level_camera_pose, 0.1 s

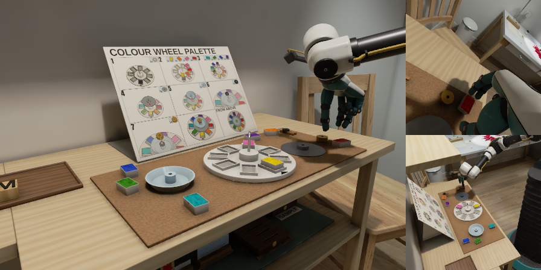R 338 187 709, 0 100 0, 86 0 52, 49, tips 15 15 125, 23 78 126, 6 79 125, -10 40 66, -22 39 60. Base. Camera 256, 0 29 96, 100 1 0
R584547427500600500586500552049t500500500i500500500m500500500r500500500l500500500 B500500500

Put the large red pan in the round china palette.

R591549428500600500591500541049m500501500
